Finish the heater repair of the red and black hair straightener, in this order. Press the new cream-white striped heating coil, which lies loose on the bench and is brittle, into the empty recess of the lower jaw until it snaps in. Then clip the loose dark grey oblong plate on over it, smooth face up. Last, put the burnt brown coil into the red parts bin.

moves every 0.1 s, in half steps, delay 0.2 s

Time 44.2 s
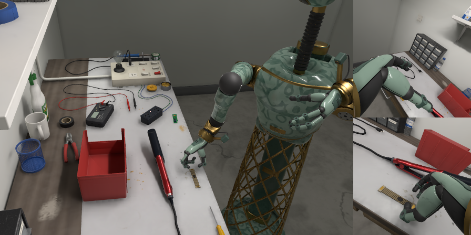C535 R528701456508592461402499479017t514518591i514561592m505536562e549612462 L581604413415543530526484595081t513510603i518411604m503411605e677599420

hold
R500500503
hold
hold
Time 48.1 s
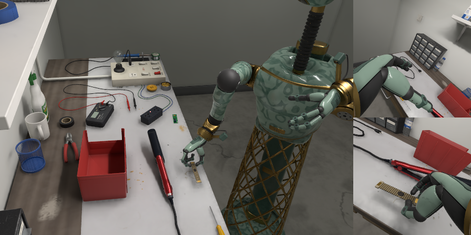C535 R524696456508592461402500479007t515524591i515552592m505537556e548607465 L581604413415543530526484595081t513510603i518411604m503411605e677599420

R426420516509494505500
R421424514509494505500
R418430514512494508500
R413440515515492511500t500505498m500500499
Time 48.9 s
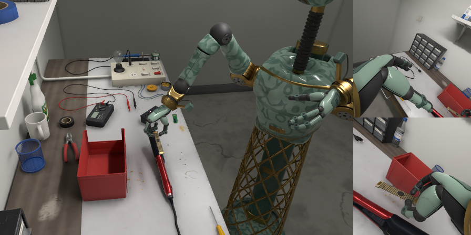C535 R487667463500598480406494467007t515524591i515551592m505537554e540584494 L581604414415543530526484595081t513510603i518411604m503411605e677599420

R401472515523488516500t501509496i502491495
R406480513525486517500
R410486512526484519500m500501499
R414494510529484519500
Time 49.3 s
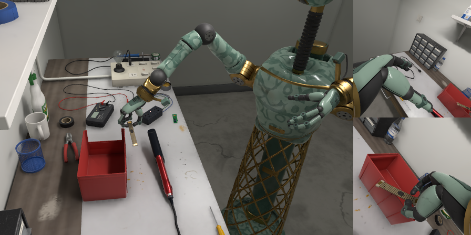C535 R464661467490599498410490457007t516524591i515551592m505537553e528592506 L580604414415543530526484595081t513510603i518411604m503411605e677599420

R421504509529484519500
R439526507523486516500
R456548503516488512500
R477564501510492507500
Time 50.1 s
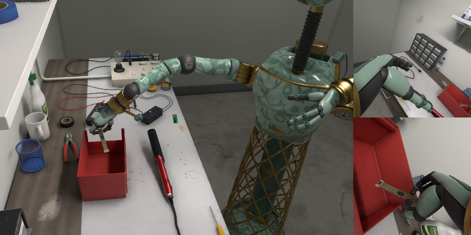C535 R441677471474594520419490442008t516524591i515551592m505538552e517619500 L580604414415543530526484595081t513510603i518411604m503411605e677599420

R508554500m500499501
R507544501
R507534501
R507518501
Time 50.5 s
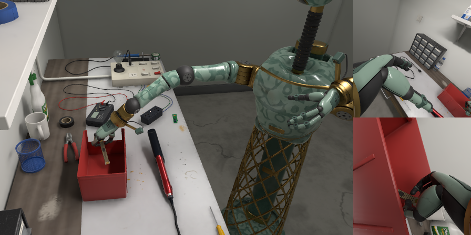C535 R441690470473594520419489442007t516524591i515551592m505537553e517628498 L580604414415543530526484595081t513510603i518411604m503411605e677599420

R507504504
hold
R507498501
hold
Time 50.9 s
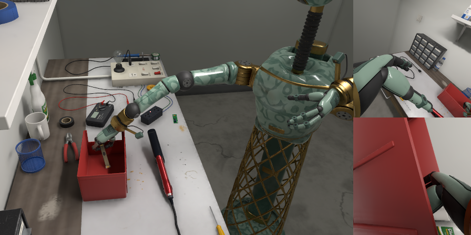C535 R441693471473594520419489442007t516524591i515551592m505537553e517631497 L580604414415543530526484595081t513510603i518411604m503411605e677599420

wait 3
Rt500502499i500498499
Rt499500500i500499500
Rt500498500i500502500
Rt500497500i500503500
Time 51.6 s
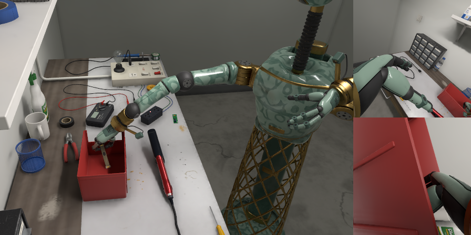C535 R441693470473594520419489442007t516524591i515551592m505537553e517631497 L580604414415543530526484595081t513510603i518411604m503411605e677599420

Rt500495501i499507500m500500501
Rt499495500i499508500m500499504
Ri499506499m500499506
Rm500499506
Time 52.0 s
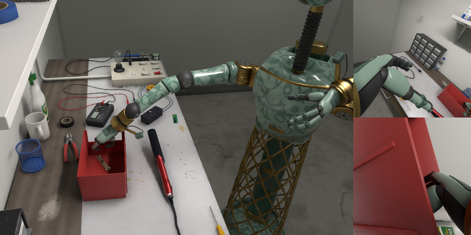C535 R441693470473594520419489442013t515520591i514556592m505537554e517631497 L580604414415543530526484595081t513510603i518411604m503411605e677599420

Rm500500505
hold
hold
hold
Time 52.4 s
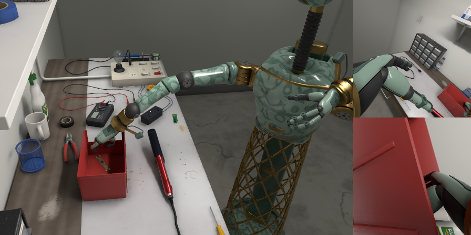C535 R441693470473594520419489442018t514518591i514561591m505536561e517631497 L580604414415543530526484595081t513510603i518411604m503411605e677599420

R508482500m500500501
R513454498501498501500
R513428498
R510414501
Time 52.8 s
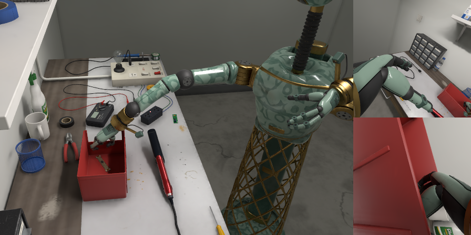C535 R442689470473594520420489442018t514518591i514561591m505536562e517626497 L580604414415543530526484595081t513510603i518411604m503411605e677599420

R511406502t499493500i499508500
R513404504499502501500t499486506i499517509e506446522
R527410509494504497500t499484511i499521514e515438531
R553424519486508492500t499480512i500519511
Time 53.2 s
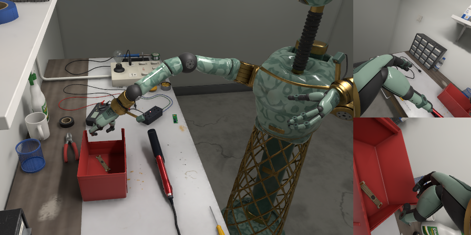C535 R443669470472594520420489442027t514512592i513568594m505536562e519611502 L580604414415543530526484595081t513510603i518411604m503411605e677599420

R579440527480512487500t500483507
R595456533477514484500i501505499
R600464536474516484500t500496499
R600468536474516484500i500503499
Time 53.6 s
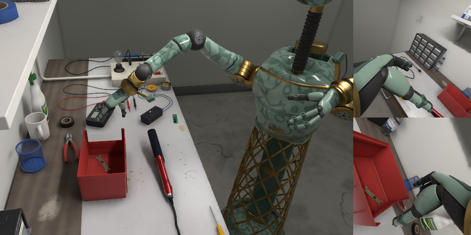C535 R458655475482598508414488450057t513491604i513586605m505536562e528592512 L580604414415543530526484595081t513510603i518411604m503411605e677599420

R577478528480512487500
R539490514491506492500
R509498503498502496500
hold
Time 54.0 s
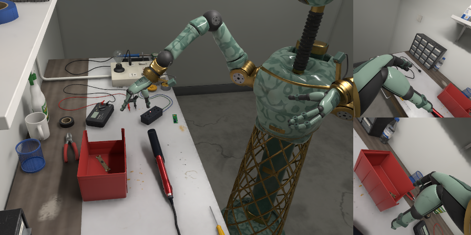C535 R474650480490599495410489459060t513490603i513588604m505536562e538582520 L581604414415543530526484595081t513510603i518411604m503411605e677599420

hold
R504500501
hold
hold
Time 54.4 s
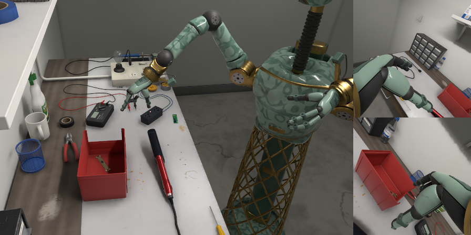C535 R473651480491599495409490459060t513490603i513589604m505536562e538583520 L580604414415543530526484595081t513510603i518411604m503411605e677599420

hold
hold
hold
hold
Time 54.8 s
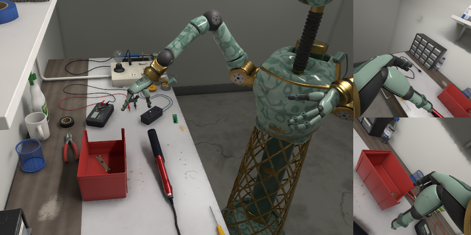C535 R474651480491599495409490459060t513490603i513589604m505536562e538583520 L580604414415543530526484595081t513510603i518411604m503411605e677599420

hold
hold
hold
hold
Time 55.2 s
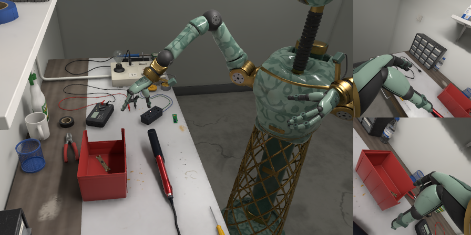C535 R474651480491599495409490459060t513490603i513589604m505536562e538583520 L580604414415543530526484595081t513510603i518411604m503411605e677599420

hold
hold
hold
hold
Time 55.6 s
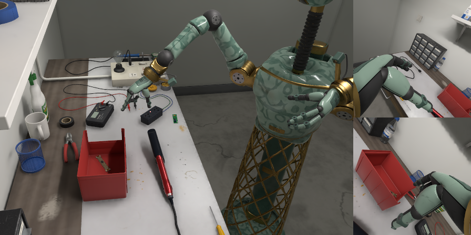C535 R474651480491599495409490459060t513490603i513589604m505536562e538583520 L580604414415543530526484595081t513510603i518411604m503411605e677599420

hold
hold
hold
hold
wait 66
done
